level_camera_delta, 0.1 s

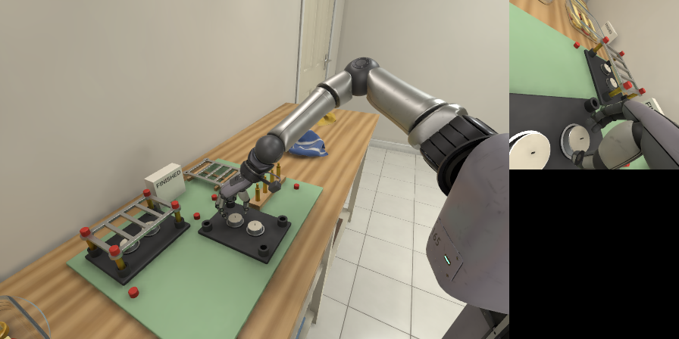R -66 440 508, 0 100 0, -99 0 -14, 36, tips 12 14 105, 20 62 106, 5 62 105, -9 34 52. Base. Camera 497, -1 51 86, 100 2 0

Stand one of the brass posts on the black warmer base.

R518461525500500500487t501507499i499495499m500496499r500500502 B500500500
